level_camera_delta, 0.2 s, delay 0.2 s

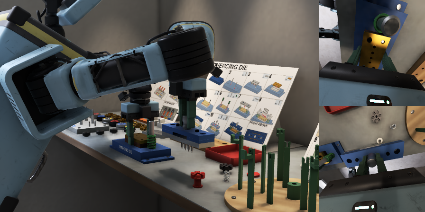R 73 241 1268, 1 100 0, 51 0 -86, 24. L -61 341 1502, 0 100 -1, 87 0 50, 56. Base. Camera 384, 0 15 99, 100 0 0

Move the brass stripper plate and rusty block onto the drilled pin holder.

R499493500500500500476 L499491500500500500490 B500500500
